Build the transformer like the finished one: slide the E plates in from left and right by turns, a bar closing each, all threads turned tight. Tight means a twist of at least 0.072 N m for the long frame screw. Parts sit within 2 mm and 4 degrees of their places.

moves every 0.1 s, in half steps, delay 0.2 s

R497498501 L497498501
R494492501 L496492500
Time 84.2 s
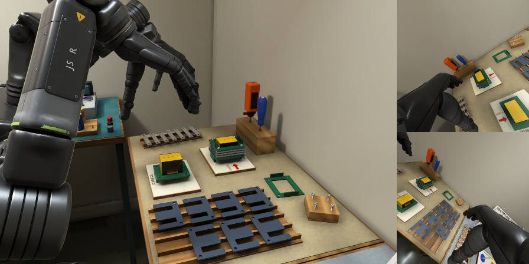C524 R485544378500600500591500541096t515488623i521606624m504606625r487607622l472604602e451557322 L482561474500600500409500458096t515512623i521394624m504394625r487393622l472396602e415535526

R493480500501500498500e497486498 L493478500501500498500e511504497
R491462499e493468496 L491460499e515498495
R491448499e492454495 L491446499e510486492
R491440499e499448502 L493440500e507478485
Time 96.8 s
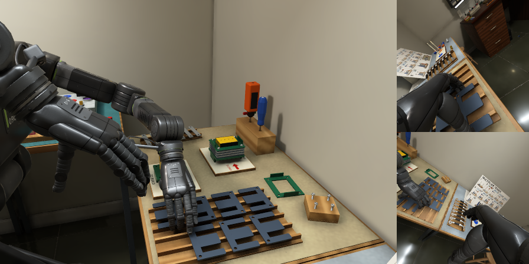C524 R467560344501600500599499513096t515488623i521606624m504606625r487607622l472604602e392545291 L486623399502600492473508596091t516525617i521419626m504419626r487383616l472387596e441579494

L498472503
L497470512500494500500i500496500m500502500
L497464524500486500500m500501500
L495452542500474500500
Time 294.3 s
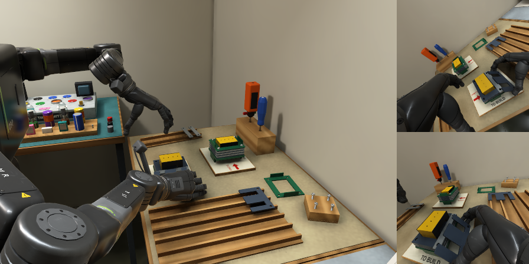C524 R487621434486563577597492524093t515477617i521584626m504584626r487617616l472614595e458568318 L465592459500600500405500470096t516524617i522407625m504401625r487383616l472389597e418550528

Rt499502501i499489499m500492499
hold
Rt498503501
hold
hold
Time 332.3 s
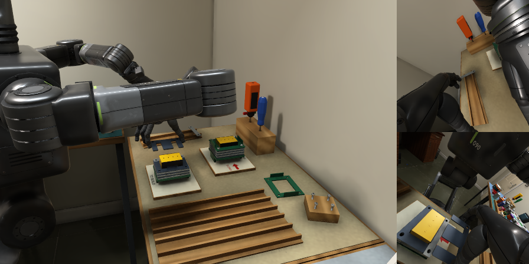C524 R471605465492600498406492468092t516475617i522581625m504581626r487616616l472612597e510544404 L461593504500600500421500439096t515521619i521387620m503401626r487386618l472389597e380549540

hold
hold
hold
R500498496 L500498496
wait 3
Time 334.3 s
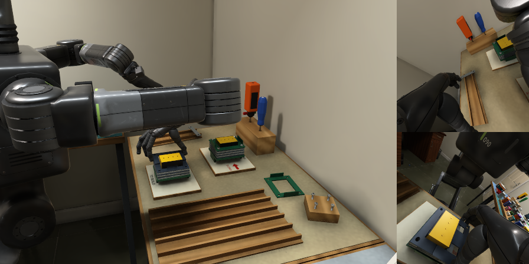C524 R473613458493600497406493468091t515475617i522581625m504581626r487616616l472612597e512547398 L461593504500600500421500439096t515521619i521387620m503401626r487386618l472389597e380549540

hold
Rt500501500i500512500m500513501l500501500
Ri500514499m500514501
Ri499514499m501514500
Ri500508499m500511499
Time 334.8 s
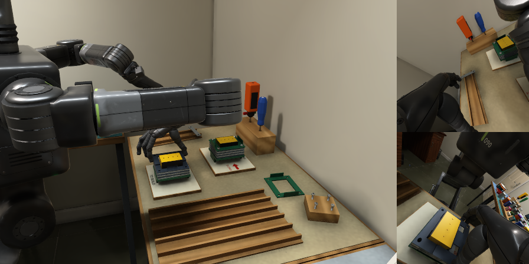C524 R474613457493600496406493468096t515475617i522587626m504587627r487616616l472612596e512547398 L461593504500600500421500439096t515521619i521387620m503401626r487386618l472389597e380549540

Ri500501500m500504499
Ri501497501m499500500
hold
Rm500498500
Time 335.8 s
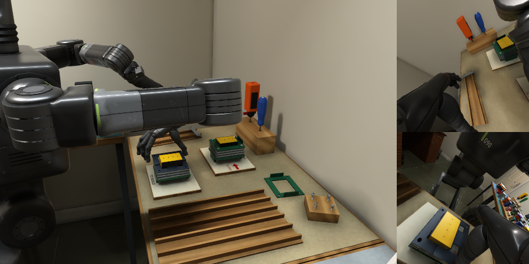C524 R473613457493600496406493468096t515475617i522593626m504597626r487616616l472613596e512547398 L461593504500600500421500439096t515521619i521387620m503401626r487386618l472389597e380549540

R500490557506502490500m500501500e481486545
R513490555504504490500i499500500e480486544
R539492543m500501499e484494533
R558496527e489502521
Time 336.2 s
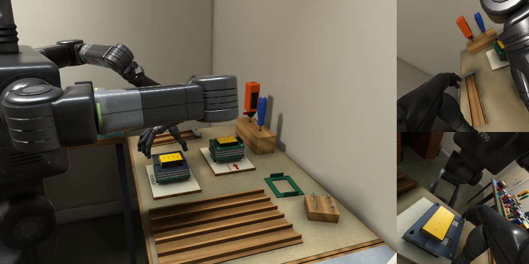C524 R473612464497600499405497469096t515475617i522593626m504597626r487616616l472613596e510546403 L461593504500600500421500439096t515521619i521387620m503401626r487386618l472389597e380549540

R560500509l500500501
R547500496m500501500
R528500482
R515498472
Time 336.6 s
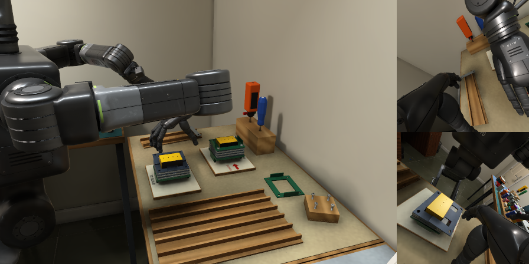C524 R483612471499600499404499470096t515475617i521593625m504598625r487616616l472613596e508546408 L461593504500600500421500439096t515521619i521387620m503401626r487386618l472389597e380549540

R511498467
R507496469
R506498480i501499500
hold
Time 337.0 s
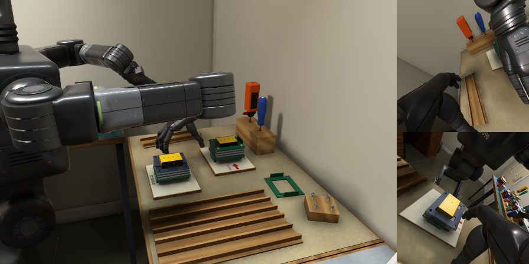C524 R487612466500600499404500470096t515475617i521593625m504598625r487616616l472611598e510546404 L461593504500600500421500439096t515521619i521387620m503401626r487386618l472389597e380549540

R498496503
R496494507i501499500
R496494507
Ri500501500
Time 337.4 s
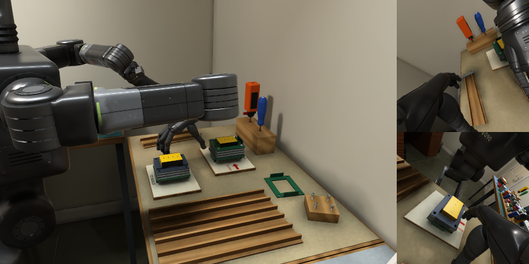C524 R488612464500600499404500471096t515475617i521593625m504598625r487616616l472611598e510546402 L461593504500600500421500439096t515521619i521387620m503401626r487386618l472389597e380549540

hold
Ri499501500
hold
R498494499 L504496500500496500500t500499500m501485496
R498486499 L512490507500486500500
R503480499503502499500 L524484515501476498500
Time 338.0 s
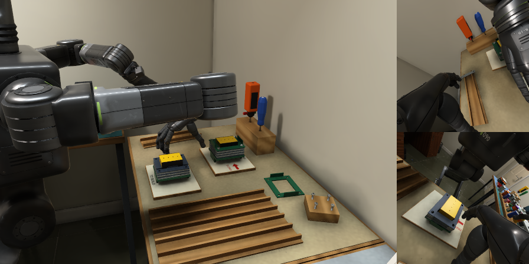C524 R487611466500600499404500470096t515475617i521593625m504598625r487616616l472611598e510546403 L461593504500600500421500439096t515521619i521387620m503401626r487386618l472389597e380549540

R512478496503506499500 L533478523503466499500
R527476491500516500500e507484481 L538478526503462499500
R543472484499526502500e512482470 L540482527503460499500
R555468480500534500500 L540488527503460499500
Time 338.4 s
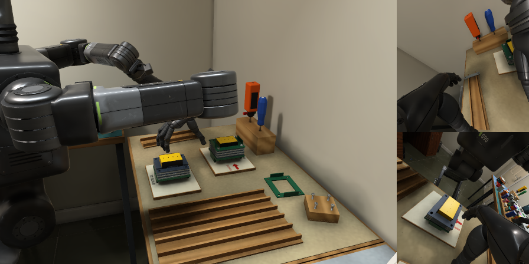C524 R488608466500600500404500472096t515475617i521593625m504599625r487616616l472611597e511545402 L465591507501600500430501428096t515520619i521387620m504387622r487386618l472389597e386548538

R560466479500536500500 L540492527503458499500
R562464477500538500500 L540492527503458499500
R563466478502538501500 L539496529503460499500e552488478
R563466478502538501500 L539498529503460499500e551470475
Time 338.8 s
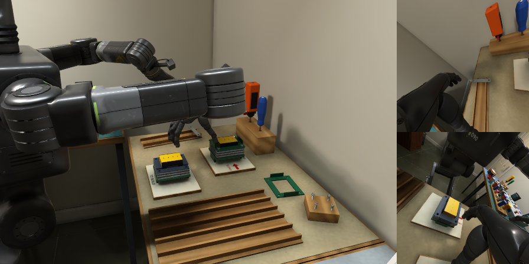C524 R498603463500600500400500492096t515475617i521593625m504599625r487616616l472611597e513541394 L473589513500600502453502412096t515520619i521387620m504387622r487386618l472389597e396547535

R563466478500538500500 L539498529503460499500e550454473
R563466478500538500500 L540502527503460499500e552466469
R562466477500538500500 L539514529504460498500e553492467
R558468480500536500500 L539536529503460499500e555518466
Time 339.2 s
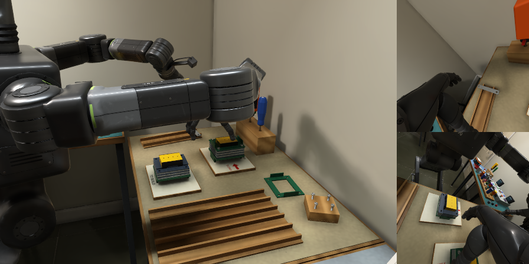C524 R511596459499600500402499518096t515475617i521593625m504599625r487616616l472611597e515539385 L481589519500600503479503402096t515520619i521387620m504387622r487386618l472389597e406542531

R553470484500532500500 L537564531503460499500e557538462
R538478488500524500500 L536588530503462499500e557552458
R518486495 L533600526504464500500e557560451
L528596523503468499500e551558449
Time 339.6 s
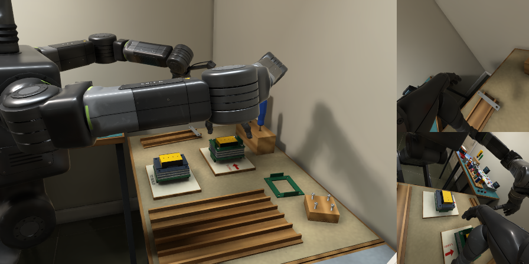C524 R523590455499600501409498542096t515475617i521593625m504599625r487616616l472611597e516537378 L489595525499600505506505400096t515520619i521387620m504387622r487386618l472389597e417543524

L522584518503474499500
L513556513503482499500
L506528506
hold
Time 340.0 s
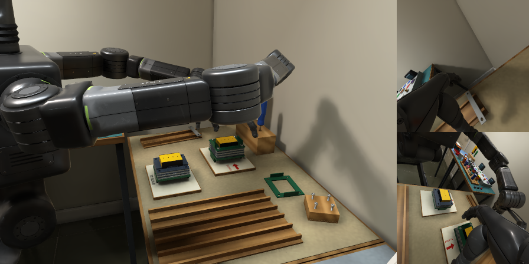C524 R525589454499600501411498546096t515475617i521593625m504599625r487616616l472611597e516536377 L496614530497600506528507404096t515520619i521387620m504387622r487386618l472389597e427554515

hold
hold
hold
hold
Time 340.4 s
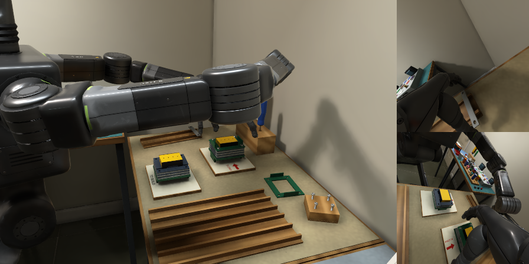C524 R525589454499600501411498546096t515475617i521593625m504599625r487616616l472611597e516536377 L497618531497600507532507405096t515520619i521387620m504387622r487386618l472389597e429557512

R496498502 L496498502
hold
hold
hold
Lm500510504
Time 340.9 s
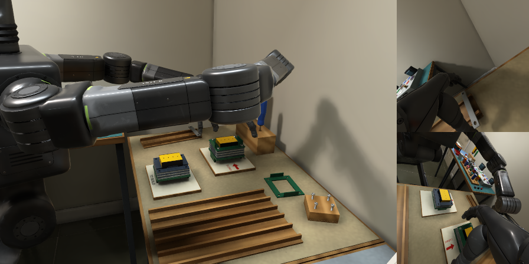C524 R525589454499600501411498546096t515475617i521593625m504599625r487616616l472611597e516536377 L497618531497600507532507405096t515520619i521387620m504387622r487386618l472389597e428557512

Lm500513503
Lm500513503
hold
hold
hold
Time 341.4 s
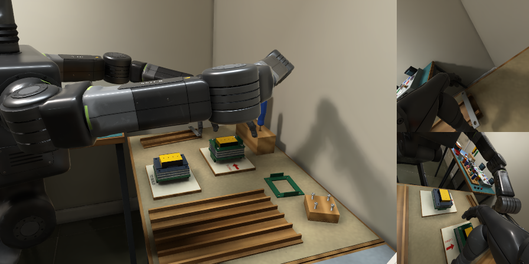C524 R525589454499600501411498546096t515475617i521593625m504599625r487616616l472611597e516536377 L497618531497600507532507405096t515520619i521387620m504399625r487386618l472389597e428557512

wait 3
L496510502498500499500
L497522505
L496528507
L496522502
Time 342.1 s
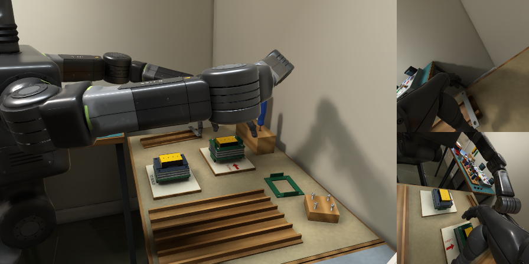C524 R525589454499600501411498546096t515475617i521593625m504599625r487616616l472611597e516536377 L497618531497600507532507405096t515520619i521387620m504401625r487386618l472389597e428557512

L497512501
R496498500
hold
hold
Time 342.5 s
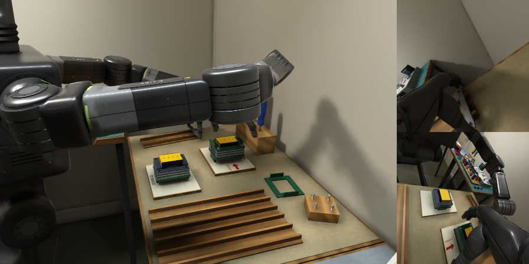C524 R525589454499600501411498546096t515475617i521593625m504599625r487616616l472611597e516536377 L496623532497600506532507405096t515520619i521387620m504402625r487386618l472389597e428560512

hold
Lm499507500
hold
Lm500507500
Lm500507499
Lm500507499
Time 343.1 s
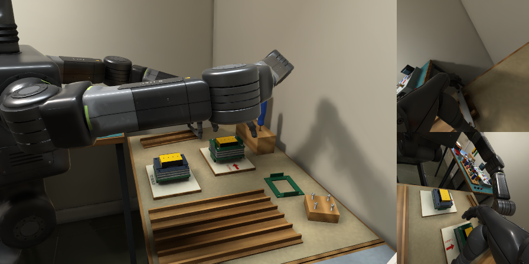C524 R525589454499600501411498546096t515475617i521593625m504599625r487616616l472611597e516536377 L497623532497600506532507405096t515520619i521387620m504407625r487386618l472389597e428560511

Lm500506500
Lm500505500
Lt500499501
hold
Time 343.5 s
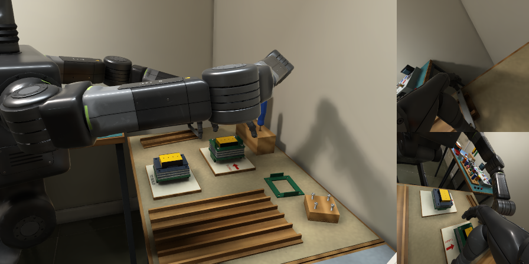C524 R525589454499600501411498546096t515475617i521593625m504599625r487616616l472611597e516536377 L497623532497600506532507405096t515521618i521387620m504413625r487386618l472389597e428560511

Lt499498501
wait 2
L496490500
L496482500
L497470501
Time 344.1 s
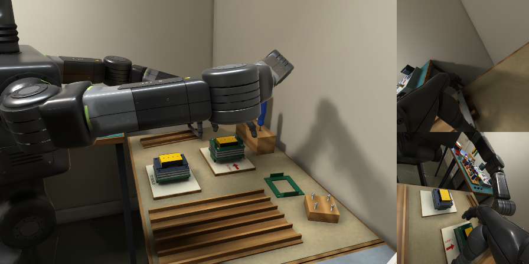C524 R525589454499600501411498546096t515475617i521593625m504599625r487616616l472611597e516536377 L497623532497600506532507405096t515521619i521387620m504414625r487386618l472389597e428560512

L498466499
L497472501
L497484501
hold
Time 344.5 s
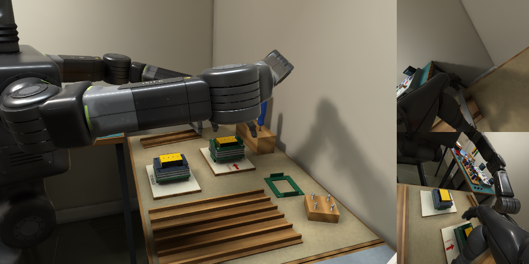C524 R525589454499600501411498546096t515475617i521593625m504599625r487616616l472611597e516536377 L496618532497600506532507405096t515521619i521387620m504414625r487386618l472389597e428558513

hold
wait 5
R509500496500508500500 L495486482500508500500
R523502493500516500500 L493472462500518500500e490478515
R539504487500524500500 L491454443500528500500
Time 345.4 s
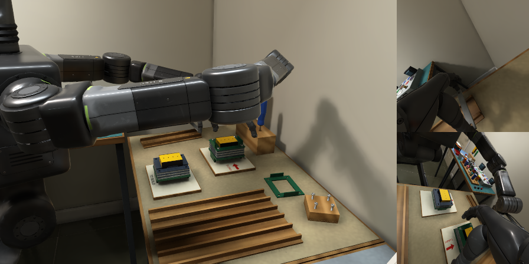C524 R525589454499600501411498546096t515475617i521593625m504599625r487616616l472611597e516536377 L496617532497600506532507405096t515521619i521387620m504414625r487386618l472389597e428557513

R548504483500530500500 L490446433500536500500
R557506481502534501500e500502481 L488442424500540500500
R558506480502536501500 L490444423500542500500
R551506482500532500500 L490454423498540499500
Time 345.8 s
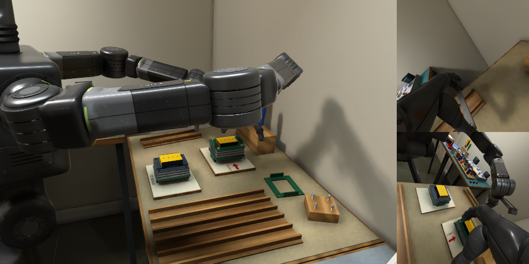C524 R532590452498600501419498558096t515475617i521593625m504599625r487616616l472611597e516537374 L495610522498600507515507401096t515521619i521387620m504414625r487386618l472389597e425552517

R542504486500526500500 L490466423498540499500
R523502493501516498500 L488478424499540502500
R508498498 L488488424499542502500e500486500
L488494424498542499500
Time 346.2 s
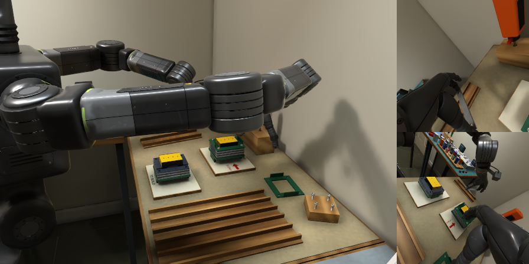C524 R543592449498600502434497575096t515475617i521593625m504599625r487616616l472611597e517538371 L494601507501600507488507401096t515521619i521387620m504414625r487386618l472389597e423547519

L488496424498540499500
L488496424500540500500
L490498423500540500500
L490498423500540500500
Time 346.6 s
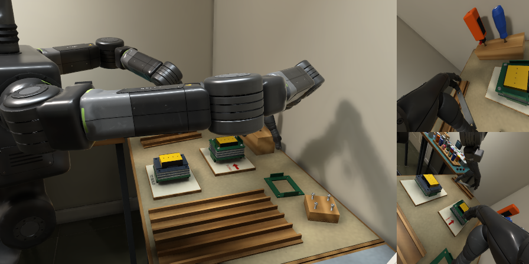C524 R544592448498600502436497577096t515475617i521593625m504599625r487616616l472611597e517538371 L492600492502600506460507408096t515521619i521387620m504414625r487386618l472389597e423545519

L490498423498540499500e512494489
L490498423498542499500
L490498425500540500500
L488500424500540500500
